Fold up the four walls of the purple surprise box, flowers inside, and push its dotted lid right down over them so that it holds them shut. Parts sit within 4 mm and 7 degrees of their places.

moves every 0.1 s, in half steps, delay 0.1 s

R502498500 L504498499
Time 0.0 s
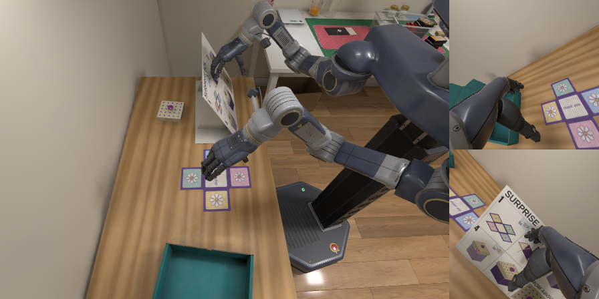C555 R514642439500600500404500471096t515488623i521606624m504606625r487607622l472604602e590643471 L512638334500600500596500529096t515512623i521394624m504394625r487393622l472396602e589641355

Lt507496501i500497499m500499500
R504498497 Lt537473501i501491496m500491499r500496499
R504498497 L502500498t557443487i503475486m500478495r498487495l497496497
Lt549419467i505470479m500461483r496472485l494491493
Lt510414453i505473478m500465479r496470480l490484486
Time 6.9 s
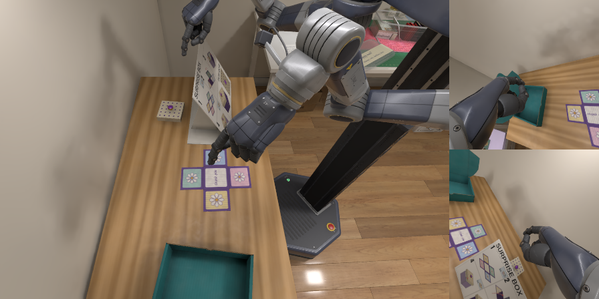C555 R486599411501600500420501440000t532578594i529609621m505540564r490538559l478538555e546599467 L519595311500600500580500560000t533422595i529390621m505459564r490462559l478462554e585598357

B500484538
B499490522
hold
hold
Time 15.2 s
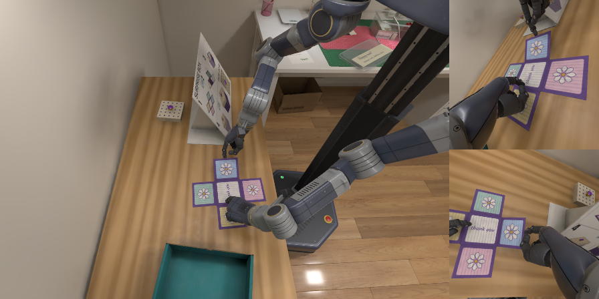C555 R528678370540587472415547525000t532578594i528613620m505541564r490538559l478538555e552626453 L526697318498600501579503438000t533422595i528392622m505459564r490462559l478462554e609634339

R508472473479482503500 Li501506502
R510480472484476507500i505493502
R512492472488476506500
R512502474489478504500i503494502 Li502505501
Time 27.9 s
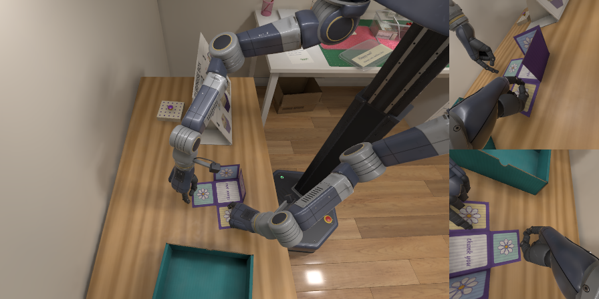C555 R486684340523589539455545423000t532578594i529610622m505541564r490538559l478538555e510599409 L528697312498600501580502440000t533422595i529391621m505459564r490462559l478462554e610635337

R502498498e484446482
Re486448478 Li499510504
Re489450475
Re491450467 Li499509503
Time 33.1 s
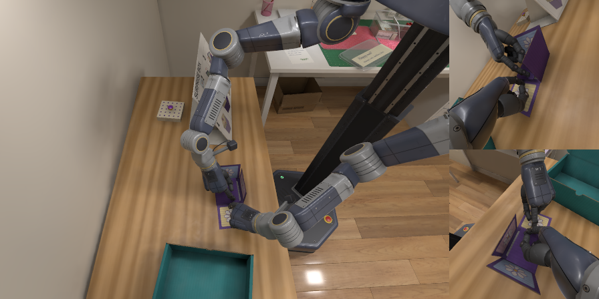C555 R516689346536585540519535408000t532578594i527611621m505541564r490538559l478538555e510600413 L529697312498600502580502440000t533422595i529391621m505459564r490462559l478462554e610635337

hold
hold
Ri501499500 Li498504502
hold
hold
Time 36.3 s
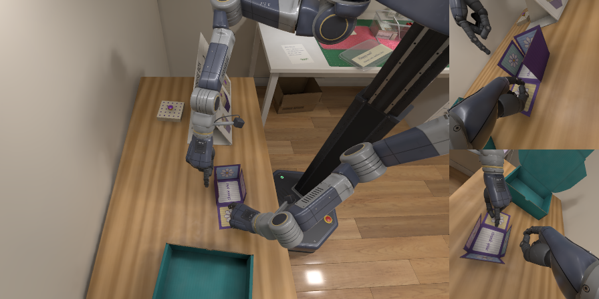C555 R496666350504599514481515403000t532578594i528610621m505541564r490538559l478538555e509576433 L529697312498600502580502440000t533422595i529390621m505459564r490462559l478462554e610635337

R498482516493504505500
hold
hold
hold
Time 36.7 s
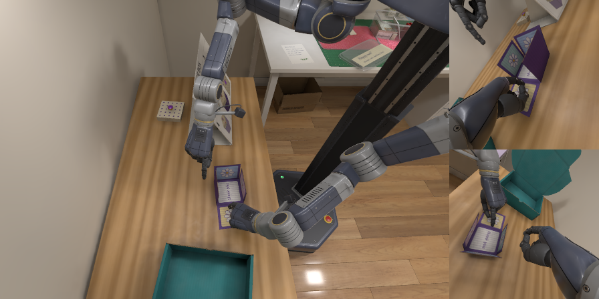C555 R496663353501600509479509403000t532578594i528610621m505541564r490538559l478538555e512574442 L529697312498600502580502440000t533422595i529390621m505459564r490462559l478462554e610634337

hold
hold
R502498500t500496505m500499502
Rt498478520i498499501m500499519r500500501
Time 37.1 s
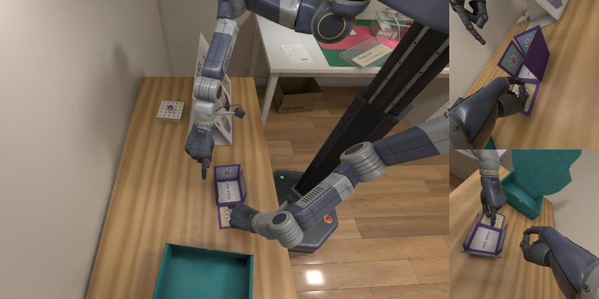C555 R496663353502600509479509403000t532578594i528610621m505540564r490538559l478538555e512574442 L529697312498600502580502440000t533422595i529390621m505459564r490462559l478462554e610634337

Rt492446531i497497502m500519548r500501503l500500501
Rt487421523i496494503m500549556r500500503l500500502
Rt486434509i497497502m501560539r500502505l500501504
Rt489460498m501543513
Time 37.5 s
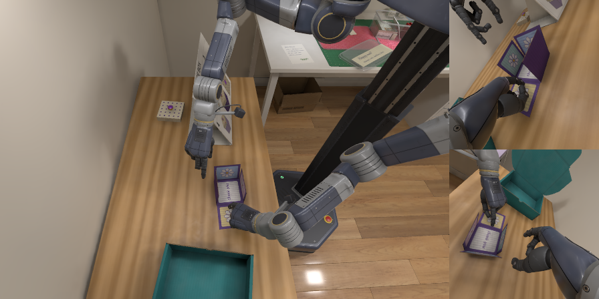C555 R496663353502600509479509403059t523514627i525606624m505570621r490538562l478538556e512574442 L529697312498600502580502440000t533422595i529390621m505459564r490462559l478462554e610634337

Rt494484496m501525500r500502504
Rt498494498
hold
R500500500t500505501i500498501m500497500
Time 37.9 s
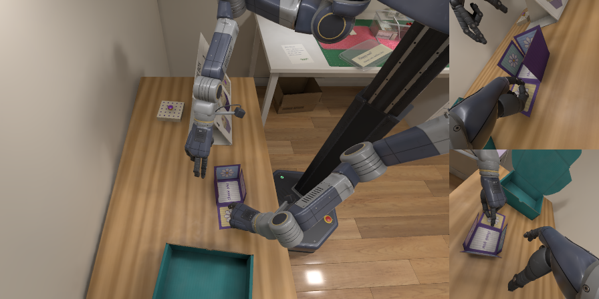C555 R496663353502600509479509403096t515488623i524606624m506606625r491540566l478539559e512574442 L529697312498600502580502440000t533422595i529390621m505459564r490462559l478462554e610634337

R485496511500512500500t500514501i500489501m500488500
R466492523500528502500t500516501i500489501m500488500
R455490529500536502500t500513500i500488500m500488500e504482511
R454492531500538502500t500512500i500489500m500488500e504480509
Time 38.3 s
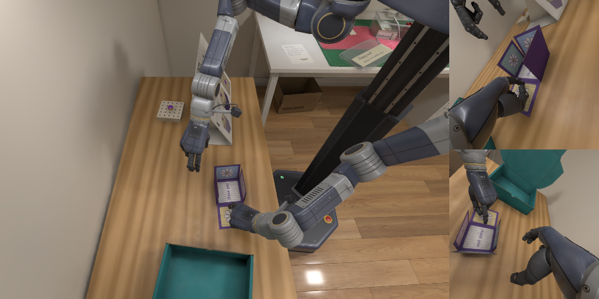C555 R489662357503600508463509408074t515504624i524593626m506593625r491540566l478539559e513571444 L529697312498600502580502440000t533422595i529390621m505459564r490462559l478462554e610635337

R454492531500538502500t500513500i500489500m500488500 Li499505502
R457490529500536502500t500508500i500489500m500488500
R454490531500536502500t500505500i500491500m500495500
R454490531502536502500i500495500m500495500
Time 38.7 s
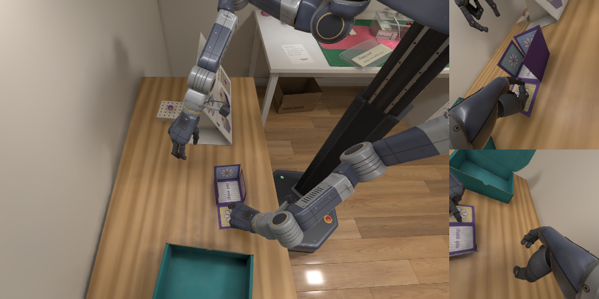C555 R480660363503600507441508420050t515515624i524580626m506580625r491540566l478539559e514570446 L529697312498600502580502440000t533422595i529390621m505459564r490462559l478462554e610635337

R456492533502538502500i500499500m500498500r500500499e502500502
R458492533500538502500t501509499i500496499m500494499r500500498l501500499e503502505
R459490536500536502500t500501500i500498500m500499500r499500500l501500500e503504505
R461490536502536502500i500499500e503506507
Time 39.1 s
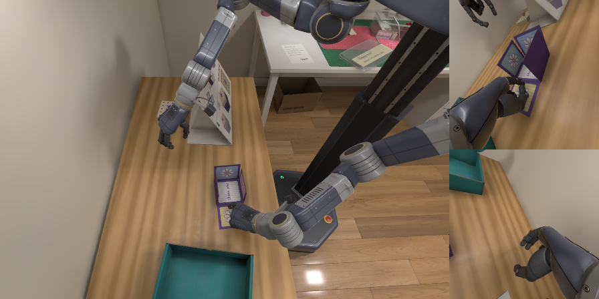C555 R469658371505600506419507442039t516521624i524575625m506575625r490540565l479539559e516570448 L529697312498600502580502440000t533422595i529390621m505459564r490462559l478462554e610635337

R463492539502538502500i500501500r500500501l500500501e502504502
R464494541500538502500e503506507
R468492544500536502500e505504507
R471492547502536502500e503502507
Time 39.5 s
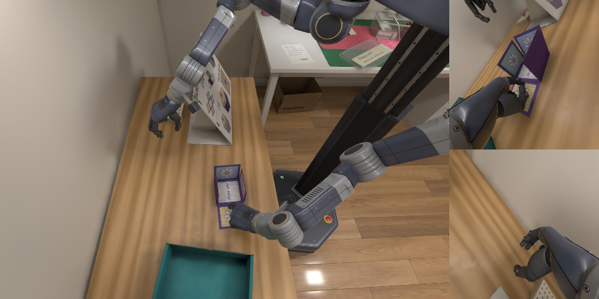C555 R460657380505600505406506468043t515518624i524576625m506576625r490540566l479539560e517571450 L529697312498600502580502440000t533422595i529390622m505459564r490462559l478462554e610635337

R475494548502536502500e503502507 Li499505501
R478496550500536502500e503502507
R480496551500538502500
R484494552502538502500
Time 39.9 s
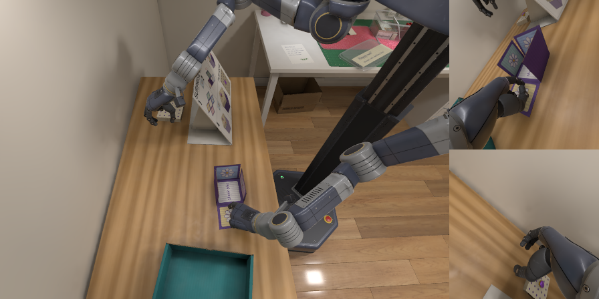C555 R455656391505600503400505495043t515518624i524576625m506576625r490540566l479539560e518571452 L529697312498600502580502440000t533422595i529390621m505459564r490462559l478462554e610635337

R488496553502536502500 Li499506502
R490496555500536502500
R492496556500536502500
R494498556502536502500e502498502 Li499507503
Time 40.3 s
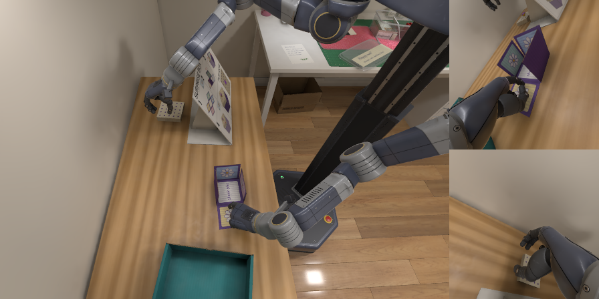C555 R452655402504600502402504520043t515518624i524576625m506576625r490540566l479539560e520572454 L529697312498600502580502440000t533422595i529390621m505459564r490462559l478462554e610635337

R495498556502538502500
R496498554500538502500 Li499506503
R496502554500536502500 Li499506502
R495502556500536502500
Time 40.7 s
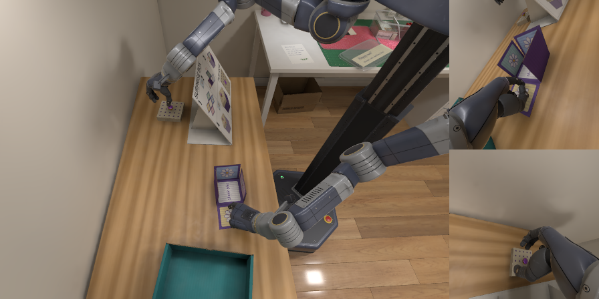C555 R451655414503600501412502547043t515518624i524576625m506576625r490540566l479539560e521573456 L529697312498600502580502440000t533422595i529390622m505459564r490462559l478462554e610635337

R498504555500536500500e500504500
R498508555502538500500
R498514553502538502500
R499520549500536502500 Li499505502
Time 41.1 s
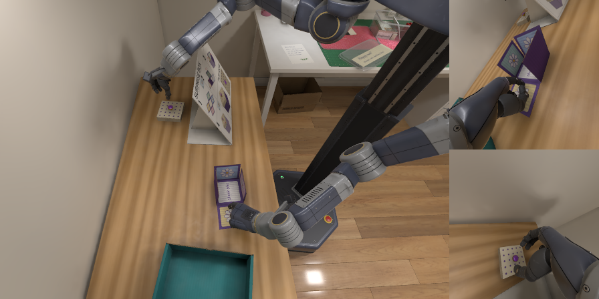C555 R449658428502600500431501572043t515518624i524576625m506576625r490540566l479539560e522575456 L529697312498600502580502440000t533422595i529390621m505459564r490462559l478462554e610635337

R500528545500536502500
R500538537502536502500e488528481
R502546527502536502500e483532474 Le495496505
R504550519500536502500e484538470
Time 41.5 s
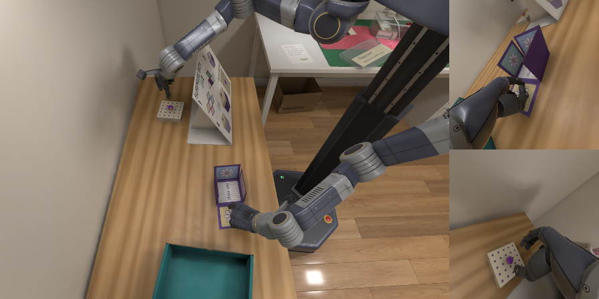C555 R449666436501600500453501588043t515518624i524576625m506576625r490540566l479539560e520582453 L529697312498600502580502440000t533422595i529390621m505459564r490462559l478462554e609635337

R505544513500532500500
R504534509502526500500
R503520505502516502500
hold
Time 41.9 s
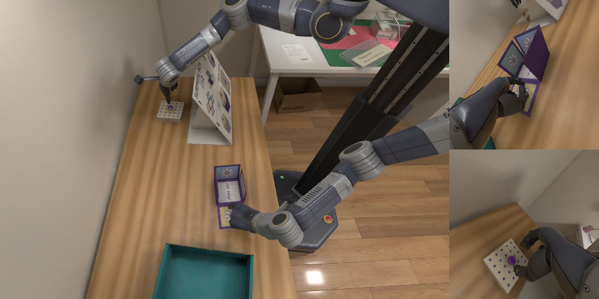C555 R449674439500600500471500596043t515518624i524576625m506576625r490540566l479539560e518588448 L529697312498600502580502440000t533422595i529390621m505459564r490462559l478462554e609634337

R502498498500500500500
R502498498
hold
Re493486494
Re486468489
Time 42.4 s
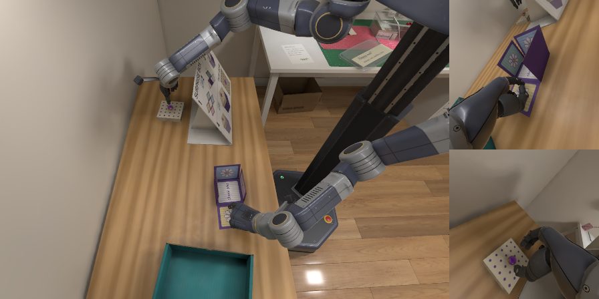C555 R449674439500600500471500596043t515518624i524576625m506576625r490540566l479539560e517587448 L529697312498600502580502440000t533422595i529390621m505459564r490462559l478462554e609634337

Re480460481
Re482460480 Li499506501
Re481462475
Re481468473
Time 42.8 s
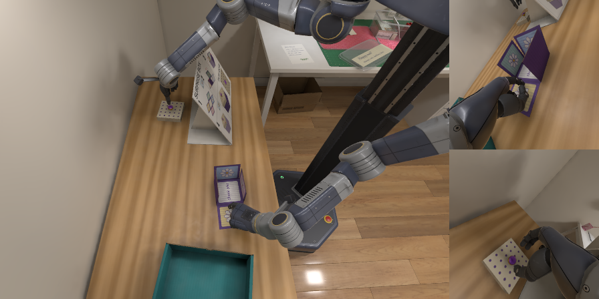C555 R449674439500600500471500596043t515518624i524576625m506576625r490540566l479539560e514578444 L529697312498600502580502440000t533422595i529390621m505459564r490462559l478462554e609634337

Li499507502
Li499506502
hold
hold
R504524499 Li499506503
